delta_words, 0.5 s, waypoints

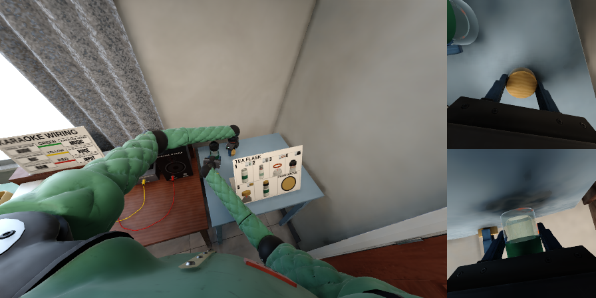R -62 855 664, 15 47 87, -99 0 17, 64. L 64 873 729, 0 100 0, 50 0 87, 57. Base. Camera 1656, 0 76 66, 100 0 0

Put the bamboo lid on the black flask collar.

R right 0 tipaway 0 close 12 L left 10 up 80 away 10 ccw 42 close 5 B500500500
